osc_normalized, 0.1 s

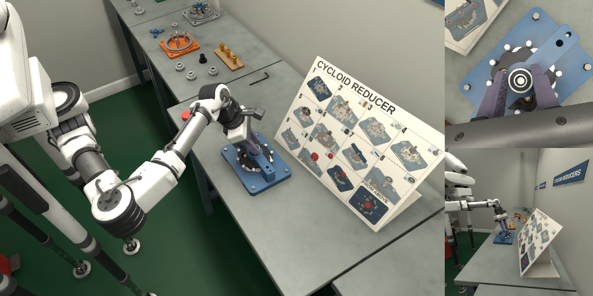R 703 -208 92, 41 -22 -89, -49 -87 -1, 31. Base. Camera 411 -754 846, 21 60 -77, 90 -42 -9

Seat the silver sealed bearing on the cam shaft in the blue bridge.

[0.001, -0.001, -0.003, 0.000, 0.000, 0.000, 0.26, 0.000, 0.000, 0.000]
